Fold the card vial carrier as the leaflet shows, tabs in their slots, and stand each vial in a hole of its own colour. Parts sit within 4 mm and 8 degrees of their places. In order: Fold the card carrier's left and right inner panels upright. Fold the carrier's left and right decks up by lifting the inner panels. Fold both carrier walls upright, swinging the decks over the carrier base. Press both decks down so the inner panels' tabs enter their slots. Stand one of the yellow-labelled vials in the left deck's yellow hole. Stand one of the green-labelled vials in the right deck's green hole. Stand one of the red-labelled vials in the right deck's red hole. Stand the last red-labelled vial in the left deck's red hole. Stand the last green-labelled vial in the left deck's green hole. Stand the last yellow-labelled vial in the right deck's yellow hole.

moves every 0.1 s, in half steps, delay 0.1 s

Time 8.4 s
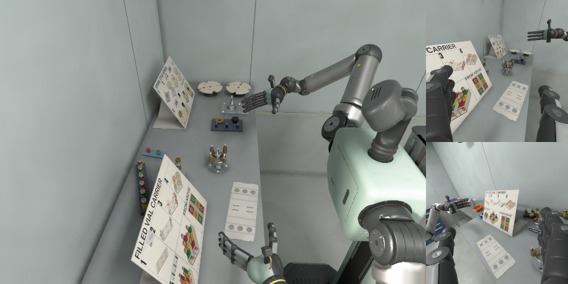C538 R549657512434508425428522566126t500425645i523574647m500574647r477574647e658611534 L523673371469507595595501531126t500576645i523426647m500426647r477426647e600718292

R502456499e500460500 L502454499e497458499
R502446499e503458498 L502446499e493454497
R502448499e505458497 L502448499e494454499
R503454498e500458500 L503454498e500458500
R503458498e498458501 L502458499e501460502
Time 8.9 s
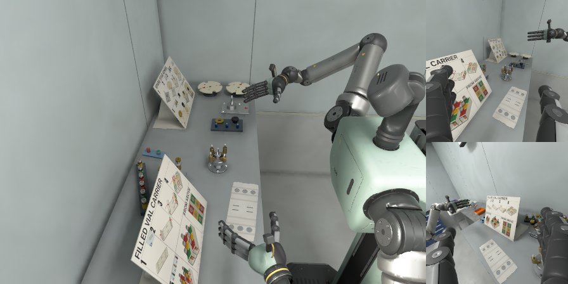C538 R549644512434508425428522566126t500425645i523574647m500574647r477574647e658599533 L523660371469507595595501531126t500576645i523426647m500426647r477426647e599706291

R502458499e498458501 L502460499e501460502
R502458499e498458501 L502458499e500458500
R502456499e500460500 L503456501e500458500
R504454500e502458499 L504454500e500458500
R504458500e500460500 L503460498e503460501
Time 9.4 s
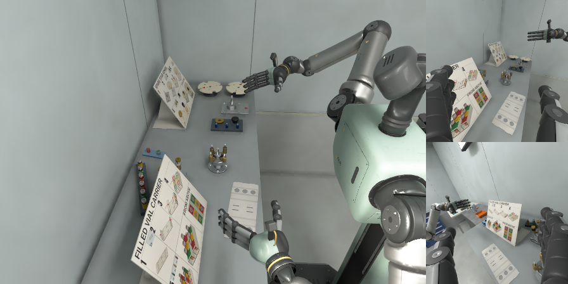C538 R549632512434508425428522566126t500425645i523574647m500574647r477574647e659588533 L523649371469507595595501531126t500576645i523426647m500426647r477426647e599694291

R503460498e498460501 L502460499e500460500
R502460499e498460501 L502458499e500460500
R502458499e498460501 L502458499e500460500
R502458499e500460500 L503458498e500460500
R503458498e500460500 L503458498e500460500
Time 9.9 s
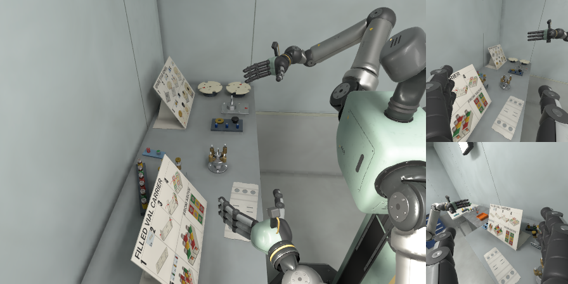C538 R549622512434508425428522566126t500425645i523574647m500574647r477574647e658579533 L522639371469507595595501531126t500576645i523426647m500426647r477426647e599685291

R503458498e500460500 L504458500e500460500
R503460498e498462501 L503462501e502462499
R502462499e498462501 L502464499e503462501
R502460499e498460501 L502460499e501460502
R503458501e500460500 L502458499e500460500
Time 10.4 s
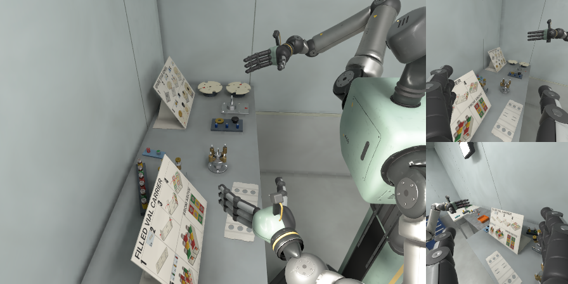C538 R549611512434508425428522566126t500425645i523574647m500574647r477574647e658568533 L523628371469507595595501531126t500576645i523426647m500426647r477426647e599674291

R504458500e500460500 L503458498e500460500
R503462498e498462501 L503464498e503462501
R503470498e496462505 L503470498e507466503
R502480499e496472505 L502478499e507474503
R502490499e497488502
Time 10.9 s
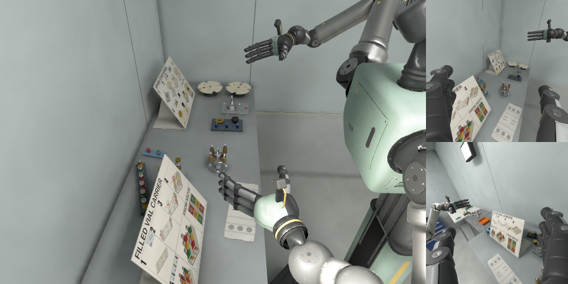C538 R549602512434508425428522566126t500425645i523574647m500574647r477574647e658557533 L523618370469507595595501531126t500576645i523426647m500426647r477426647e600664292

hold
hold
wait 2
Li500499500r500499500
Li500494497r500494497
Li500484492r500484492
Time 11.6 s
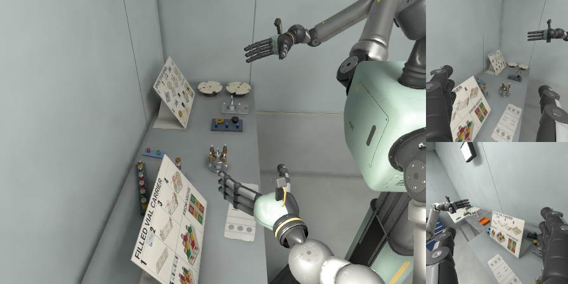C538 R549601512434508425428522566126t500425645i523574647m500574647r477574647e658555534 L522618371469507595595501531126t500576645i523426646m500426647r477426646e600662292

Li500480488r500480488
Li500482489r500482489
Li500487491r500487491
Li500492494r500492494
Li500494495r500494495
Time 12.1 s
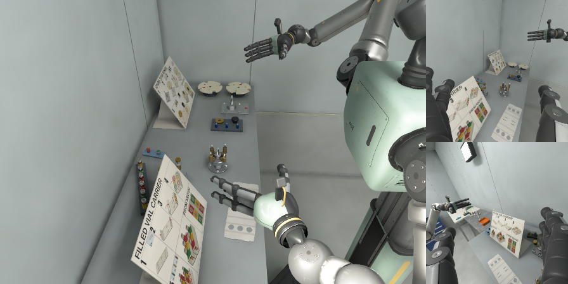C538 R549601512434508425428522566126t500425645i523574647m500574647r477574647e658555534 L522618371469507595595501531126t500576645i523404634m500426647r477404634e600662292

hold
Ri500501500r500501500
Ri500507497r500507497
Ri500516492r500516492
Ri500518490r500518490
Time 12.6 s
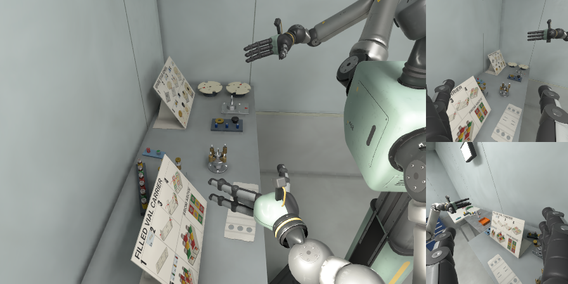C538 R548601512434508425428522566126t500425645i523577645m500574647r477577645e658555534 L522618371469507595595501531126t500576645i523398629m500426647r477398629e600662292

Ri500520487r500520487
Ri500515490r500515490
Ri500510492r500510492
Ri500506495r500506495
hold
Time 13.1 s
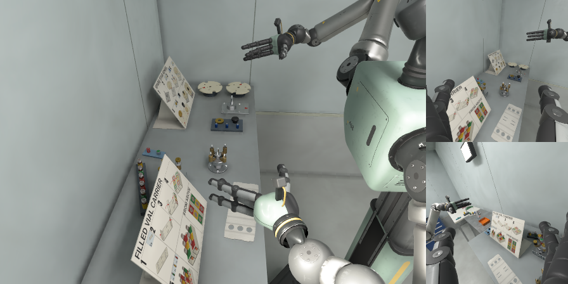C538 R549601512434508425428522566126t500424645i523601630m500574647r477601630e658555534 L522618371469507595595501531126t500576645i523398629m500426647r477398629e600662292

R503500501t500503500m500498500 L503496498499500503500t500498500m500503500
R501504502496502498500t500506500m500494500 L504494500499502506500t500494500m500506500
R495510503490504492500t500509500m500491500 L503494501497506514500t500491500m500509500
R485518507485506484500t500510500m500490500 L501492502493512526500t500489500m500510500
R477528512479510478500t500510500m500490500 L499494503489516535500t500490500m500510500
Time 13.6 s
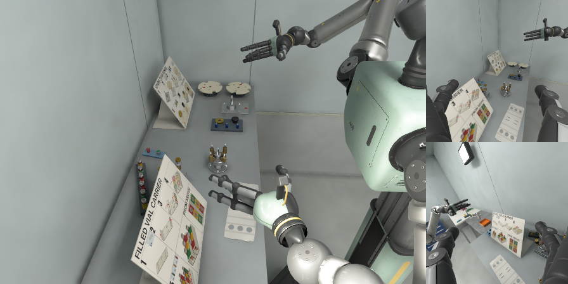C538 R547603513433507426430528566117t500431645i523603629m500566647r477603629e657556535 L523617371471507596596509528117t500569645i523398629m500434647r477398629e599662291

R471538514470512471500t500508500m500490500 L500504507486520542500t500492500m500511500
R468546513467514466500t500507499m500489499 L501514509487522546500t500494500m500511500
R468550509469514465500t500506499m500489499 L501524513485524547500t500494500m500511500
R468552506468514464500t500506500m500489500 L502534515483524548500t500494499m500511499
R468556501467514462500t500507500m500489496 L502544518484526550500t500493499m500511495
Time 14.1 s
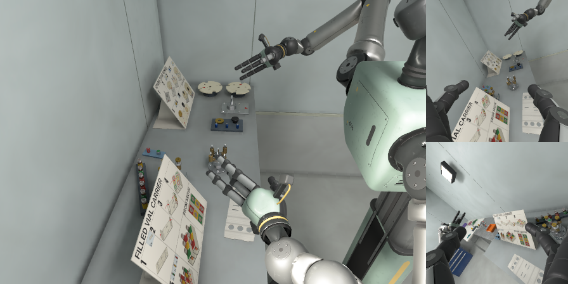C538 R538615516427508433453565559090t500443645i523603629m500550646r477603629e651561541 L522621374488512598586551504090t500558646i523398629m500450647r477398629e593654286

R470558498468512464500t500508500m500489492 L502550518485526547500t500492499m500512490
R470560493469512463500t500509500m500489488 L500554519483528548500t500492500m500511487
R472562489470512460500t500509497m500496493 L499558522483528548500t500491498m500505493
R474566485469510458500t500509494m500496493 L502562522483528548500t500491494m500504493e464460492
R476566480470510460500t500509492m500497495 L504566521484528546500t500490492e464460495
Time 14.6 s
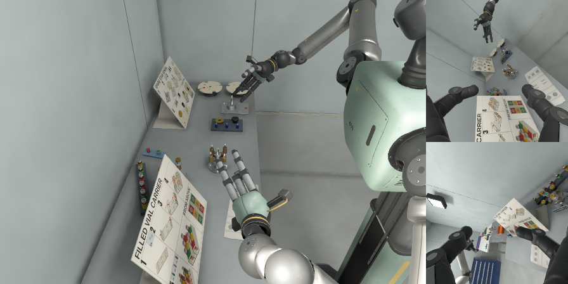C538 R529633515424517437488592538064t500453644i523603629m500535636r477603629e644568547 L522636380505526596553581475064t500547644i523398629m500466635r477398629e585645283

R478566476472510459500t500509489 L502568522484530546500t500491489e457468503
R482566471475510457500t500505493 L502568522484530546500t500495493e455470507
R483570466477510456500t500503495 L502570522484532546500t500497494e453466508
R485570462477510456500t500502496 L502570522483532544500t500498496e451476516
R489570457478510454500t500502496 L502570522482534542500t500498496e452480521
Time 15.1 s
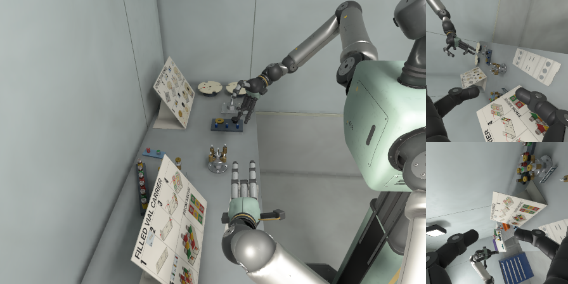C538 R522655506429533438534593510050t500464632i523603629m500532631r477603629e633579553 L522658387518548586499587451050t500535632i523398629m500468631r477398629e571635284

R495572454481510455500t500503500i500499501m500497499r500499501 L502570522483534541500t500498501m500504498e452484525
R500574451485510453500t500498503m500500499 L502570522483536541500t500502503m500500499e453482527
R503574448486508452500t500501499 L504570521483536541500t500499499e454486532
R507572448490510450500m500501500 L503568519482536539500m500498501e455482530
R512572448492510450500 L505568518481538538500m500499501e454484536
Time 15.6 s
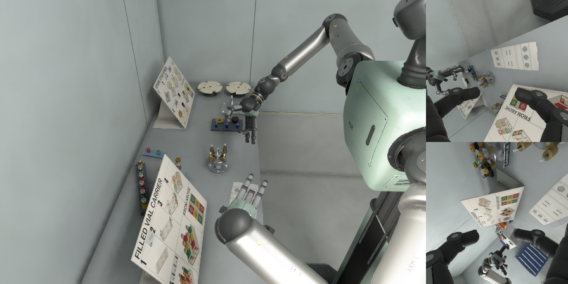C538 R522674494441551438569572494048t500466631i523602629m500531630r477602629e626589556 L522677392522567571455571447048t500535631i523398629m500469630r477398629e561631290

R518572446497510450500 L505564518481538538500e457494541
R522572448501510450500 L505562518480540536500e457488541
R527572452507510451500 L503562517479540534500e455486545
R532572456511512450500 L502562518479542534500e458494550
R533568465518512453500 L503558517480540532500e459488552
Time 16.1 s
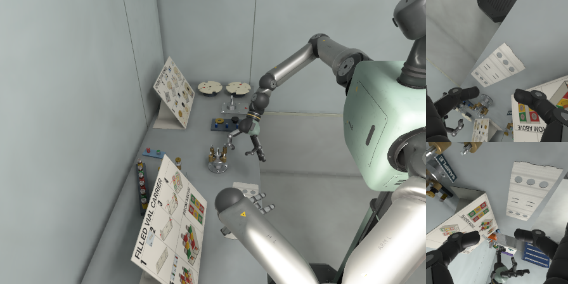C538 R528695480465574443593533485047t500467629i523602630m500532630r477602630e615609557 L522695398519586548417540461048t500533629i523398629m500468631r477398629e549627300

R534570471526512455500 L504556514477542531500e456482558
R534568483531514459500 L503556512476542529500e460490563
R531562497537514465500 L503554512475542528500
R523554509541512472500e417552458 L505548511474542526500
R515550516544512479500e416536456 L505550511474540523500e465484576
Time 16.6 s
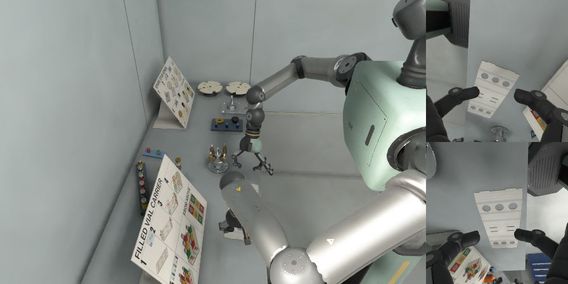C538 R537714477491595470597502476047t500467629i523602630m500532630r477602630e598630550 L522712401508597521401509494047t500533629i523398629m500468631r477398629e538625316

R506546517533508489500e435520465 L503558508484526515500e477494562
R503542512523504495500e456512476 L502558506491514508500
R503534505e474504485 L507546503
R502522499 L504528500
R503510498 L503512498
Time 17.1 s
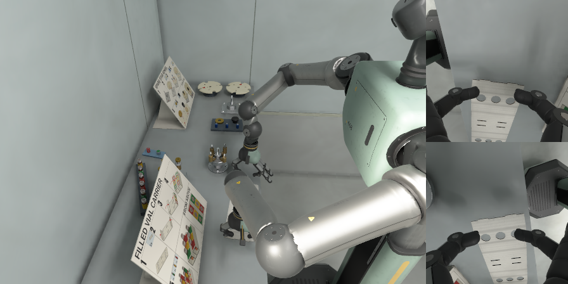C538 R538726481497600492596500472047t500467629i523602630m500532630r477602630e584635542 L522726403501600508401500512047t500533629i523398629m500468631r477398629e534627330

R503502498
hold
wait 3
R503496498 L502498496
R504496495
hold
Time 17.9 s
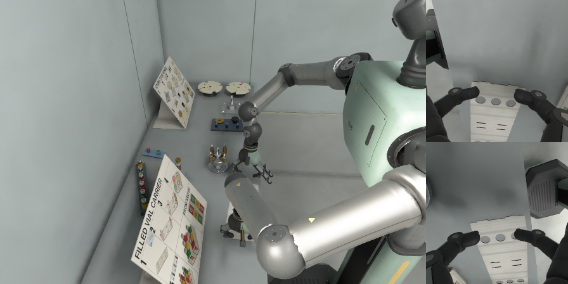C538 R538727481497600492596500472047t500467629i523602630m500532630r477602630e584635542 L522727403501600509401500511047t500533629i523398629m500468631r477398629e534628330

L503498498
R502498499
hold
R501506502500498500500 L499506503
R502518506500494500500 L497516507
R503524508500492500500 L498522508500502500500
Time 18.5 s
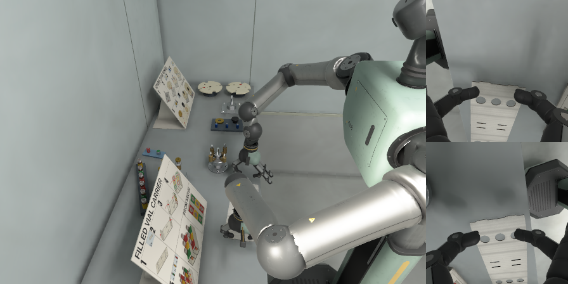C538 R538727481497600492596500472047t500467629i523602630m500532630r477602630e584635542 L522727403501600509401500511047t500533629i523398629m500468631r477398629e534628331

R503524508500494500500 L499522510
R502524506500496500500 L498522508
R503528501 L499526503
R502526496 L501524497
R502518496 L503520498501500502500
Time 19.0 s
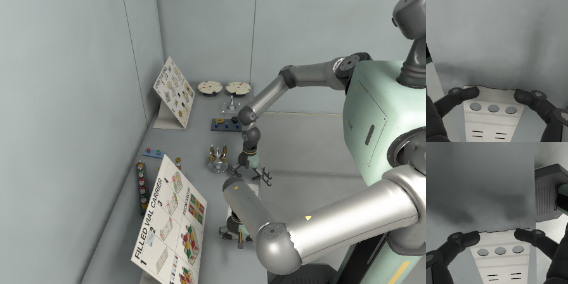C538 R538735483498600491597500477047t500467629i523602630m500532630r477602630e585638541 L521734406502600508401501512047t500533629i523398629m500468631r477398629e534632334

R501510497 L502512499
R501506497 L503506501
R502502496
R501498494 L504500502
R500498493 L504500502
